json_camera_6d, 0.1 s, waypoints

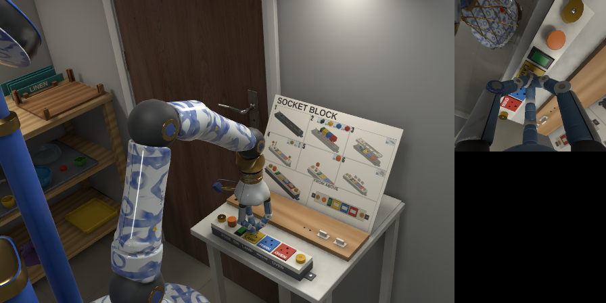R 70 197 1309, 6 87 49, 67 -40 62, 4, tips 0 -12 147, 8 5 145, -7 5 146. Base. Camera 934, -10 -85 -52
{"arm": {"position": [0.070, 0.197, 1.309], "rotation": [-0.737, -0.291, 0.610, 0.673, -0.402, 0.621], "gripper": 0.004, "thumb": [0.000, -0.012, 0.147], "index": [0.008, 0.005, 0.145], "middle": [-0.007, 0.005, 0.146]}, "base": [0.000, 0.000, 0.000]}

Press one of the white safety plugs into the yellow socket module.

{"arm": {"position": [0.072, 0.199, 1.310], "rotation": [-0.743, -0.288, 0.604, 0.667, -0.397, 0.630], "gripper": 0.000, "thumb": [0.000, -0.002, 0.143], "index": [0.007, -0.002, 0.142], "middle": [-0.004, -0.004, 0.142]}, "base": [0.000, 0.001, 0.000]}
